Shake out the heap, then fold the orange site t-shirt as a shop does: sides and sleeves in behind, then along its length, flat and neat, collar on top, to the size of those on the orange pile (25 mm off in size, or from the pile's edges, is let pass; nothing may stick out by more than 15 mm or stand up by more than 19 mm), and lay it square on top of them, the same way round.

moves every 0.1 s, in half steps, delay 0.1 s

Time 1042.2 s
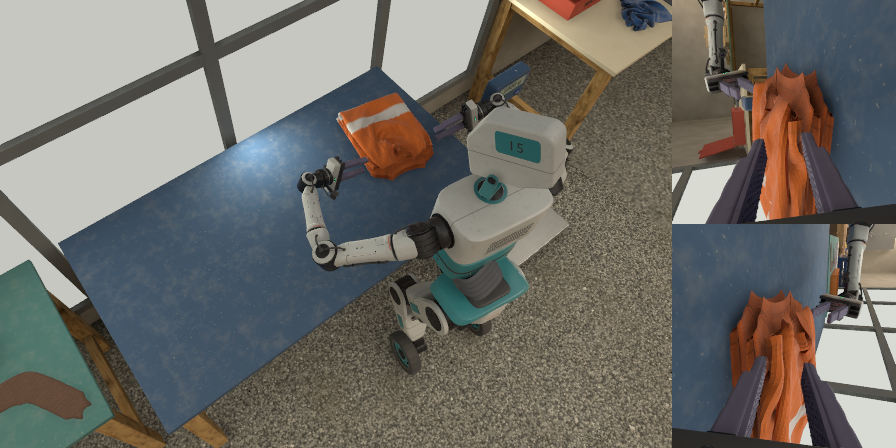C561 R611903584412529462469405499038e719884553 L541903546580529553483595473038e506880438

R504492505491506491500 L492492498490496497500
R508488507490508490500 L490488497486494497500
R509488508487508490500 L489488499484492496500
R509486509486506488500 L488486498484492496500
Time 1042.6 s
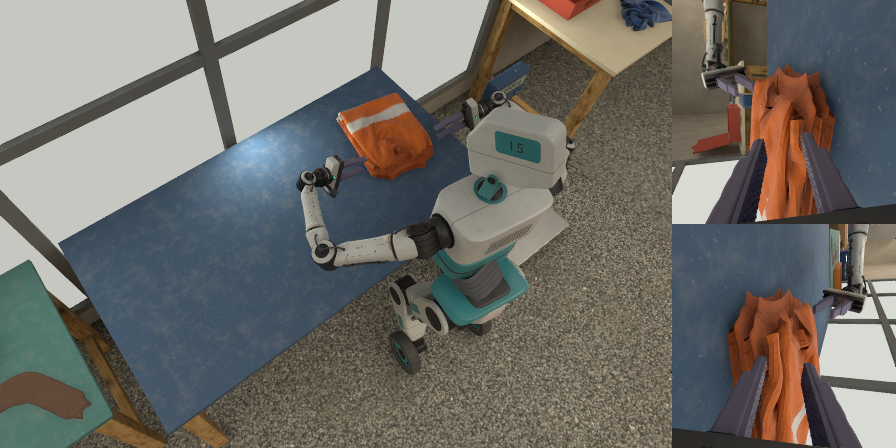C561 R612901585412532464463407507038e721881553 L539901545578532553486593465038e505877437

R509486509486508488500 L488486498482492495500
R509486509485510487500 L488484498481490494500
R509484509485510487500 L488484498478490494500
R508482511484510484500 L485484498478490494500
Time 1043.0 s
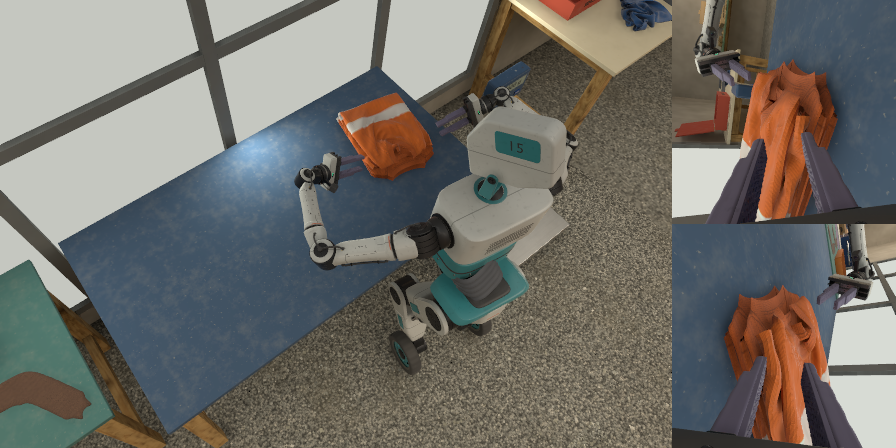C561 R614898587413536465455413520038e722877554 L536898545576537554492587452038e504874436

R506482510482510483500 L487484499478490494500
R504482509482510483500 L488482500476490493500
R506482510482512483500 L490480501476488493500
R504484509480512482500 L491482504476488493500
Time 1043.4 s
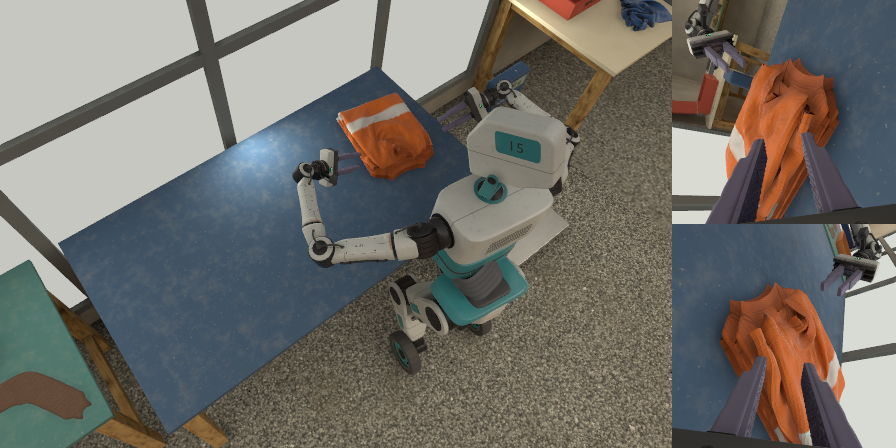C561 R615894589416543467447423535038e722873556 L534894545574543552501577436038e502870437

R501482507479512484500 L494482503474488493500
R497482510479516484500 L494482506475484491500
R497482510479518484500 L494482506475482491500
R497480510479518484500 L494482506475482491500
